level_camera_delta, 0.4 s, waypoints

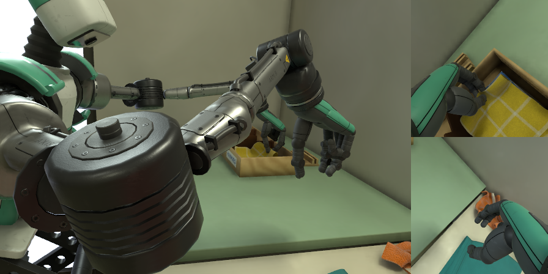R 201 198 549, -1 100 0, 91 1 43, 44, tips 15 17 124, 24 77 126, 6 77 125, -10 40 66, -22 39 60. L 228 321 1055, -12 99 0, -99 -12 1, 0, tips 17 -44 122, 24 -57 125, 6 -56 124, -10 -43 56, -22 -42 51. Base. Camera 377, 1 26 97, 100 -4 0

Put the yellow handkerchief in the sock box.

R500500500500500500499t500500500i500500500m500500500r500500500l500501499 L506503501500499499500t500491496i498507498m500505498r500500500l500500500 B500500500
